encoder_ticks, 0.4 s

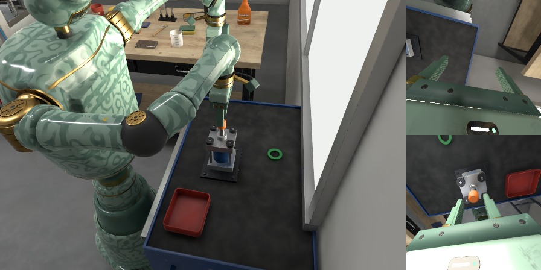R joints 102 9 -86 83 -122 118 -146, 456 4 216, 0 0 -100, 1 -100 0, 45. L joints 122 70 -106 119 143 -117 87, 376 333 222, 0 0 -100, 0 100 0, 110. Torso joints 423. Base. Camera 575 -636 795, -19 68 -71, 97 22 -5
3207,2155,1068,2994,656,3395,386,45,3434,2847,844,3400,3670,719,3038,110,423,0,0,2048

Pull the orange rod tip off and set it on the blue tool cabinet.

3174,2160,1058,3009,644,3364,410,45,3434,2847,844,3400,3670,719,3038,110,423,0,0,2048
